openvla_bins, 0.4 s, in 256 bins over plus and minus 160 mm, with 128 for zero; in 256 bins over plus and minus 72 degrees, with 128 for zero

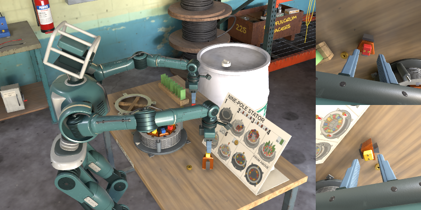R 234 194 1569, 5 85 52, -10 53 -84, 39. L 204 -34 1939, 6 85 53, -13 53 -84, 39. Base. Camera 1130, -5 -85 -53

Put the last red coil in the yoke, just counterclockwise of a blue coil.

128 128 128 128 128 128 90 129 146 143 128 127 128 90 128 128 128
